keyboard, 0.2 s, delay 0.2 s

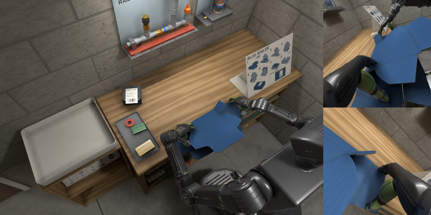R 484 1196 702, -1 100 4, -54 -4 84, 96, tips 15 -14 121, 21 106 124, 4 106 125, -13 107 122, -28 103 103. L 170 1175 502, 35 93 -3, -49 16 -85, 96, tips 15 12 123, 21 -103 125, 3 -107 125, -13 -107 122, -28 -104 102. Base. Camera 1990, 0 86 51, 100 0 0

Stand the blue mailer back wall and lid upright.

R> x6 L> x10
